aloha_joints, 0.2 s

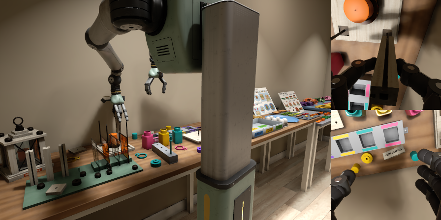R joints 112 38 -117 110 -72 12 86, 505 -197 328, 0 0 -100, 27 96 0, 84, tips 0 -51 145, 23 49 147, 0 51 147, -23 49 147. L joints 89 -2 -121 53 -64 18 -34, 619 23 175, -2 0 -100, 100 -7 -2, 17, tips 0 18 144, 23 -83 143, 0 -16 145, -23 -83 143. Torso joints 925. Base. Camera -416 543 426, 74 -65 -18, -66 -75 -2
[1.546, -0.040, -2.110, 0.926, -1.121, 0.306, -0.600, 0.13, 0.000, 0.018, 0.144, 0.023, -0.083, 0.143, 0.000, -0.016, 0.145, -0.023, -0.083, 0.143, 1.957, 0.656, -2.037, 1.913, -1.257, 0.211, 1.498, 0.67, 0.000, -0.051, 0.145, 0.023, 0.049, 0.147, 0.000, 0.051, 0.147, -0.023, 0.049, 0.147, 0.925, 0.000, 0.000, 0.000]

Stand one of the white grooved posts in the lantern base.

[1.477, -0.073, -2.144, 0.841, -1.076, 0.301, -0.624, 0.01, 0.000, -0.012, 0.127, 0.023, -0.082, 0.144, 0.000, 0.026, 0.118, -0.023, -0.082, 0.144, 1.957, 0.656, -2.037, 1.914, -1.256, 0.211, 1.498, 0.67, 0.000, -0.052, 0.145, 0.023, 0.049, 0.147, 0.000, 0.051, 0.147, -0.023, 0.049, 0.147, 0.925, 0.000, 0.000, 0.000]
